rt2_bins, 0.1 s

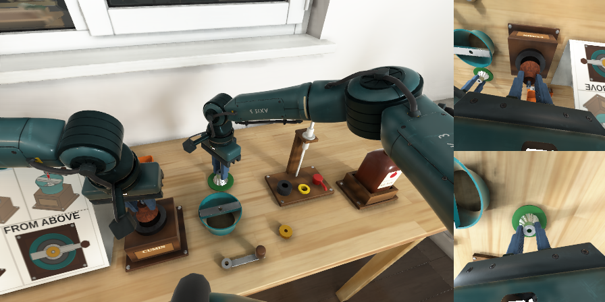R 544 -52 40, 0 1 -100, 83 56 1, 23. L 388 121 135, 25 0 -97, 0 100 0, 23. Base. Head -8 41. Camera 113 -12 499, 75 -10 -66, -14 -99 0

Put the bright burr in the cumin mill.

0 128 128 128 128 128 128 255 128 128 140 128 128 128 255 128 128 128 128 128
